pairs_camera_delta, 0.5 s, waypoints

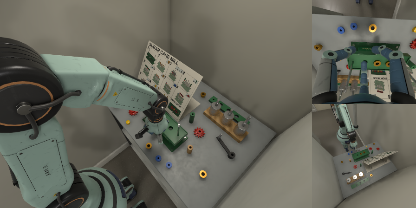R 10 134 716, 8 58 81, -21 -79 58, 45, tips 0 -31 146, 26 15 147, -27 15 146. Base. Camera 1659, -7 -57 -82

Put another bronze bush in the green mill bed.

position x=+156 y=+127 z=-41 rotation rx=+0.4 ry=+5.4 rz=+8.1 grip=+1 thumb thumb_x=+0 thumb_y=+1 thumb_z=+0 index index_x=+0 index_y=+0 index_z=+0 middle middle_x=+0 middle_y=+0 middle_z=+0 | base forward=+0 left=+0 turn_left=+0.0
